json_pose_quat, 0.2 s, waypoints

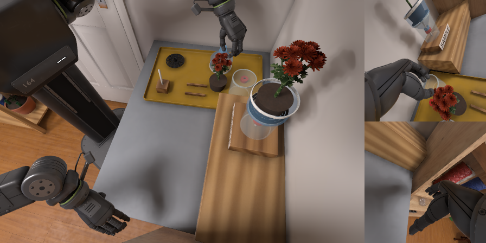R 547 -150 127, 0 0 -100, 100 0 0, 81, tips 13 -10 103, 18 89 104, 3 90 105, -11 90 102, -24 88 86. L 508 435 223, 0 0 -100, -98 18 0, 23, tips 13 -21 104, 20 -56 105, 5 -57 105, -9 -33 55, -18 -33 50. Base. Camera 728 -19 680, -33 31 -89, 76 64 -6
{"right": {"position": [0.547, -0.150, 0.127], "rotation": [0.001, -0.707, -0.707, 0.000], "gripper": 0.081, "thumb": [0.013, -0.010, 0.103], "index": [0.018, 0.089, 0.104], "middle": [0.003, 0.090, 0.105], "ring": [-0.011, 0.090, 0.102], "little": [-0.024, 0.088, 0.086]}, "left": {"position": [0.508, 0.435, 0.223], "rotation": [0.001, 0.639, -0.770, 0.000], "gripper": 0.023, "thumb": [0.013, -0.021, 0.104], "index": [0.020, -0.056, 0.105], "middle": [0.005, -0.057, 0.105], "ring": [-0.009, -0.033, 0.055], "little": [-0.018, -0.033, 0.050]}, "base": [0.000, 0.000, 0.000]}

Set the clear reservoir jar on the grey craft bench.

{"right": {"position": [0.547, -0.149, 0.127]}, "left": {"position": [0.532, 0.472, 0.178], "rotation": [0.001, 0.618, -0.786, 0.000], "gripper": 0.024, "thumb": [0.013, -0.021, 0.105], "index": [0.020, -0.057, 0.105], "middle": [0.005, -0.058, 0.105], "ring": [-0.008, -0.033, 0.056], "little": [-0.018, -0.034, 0.050]}}
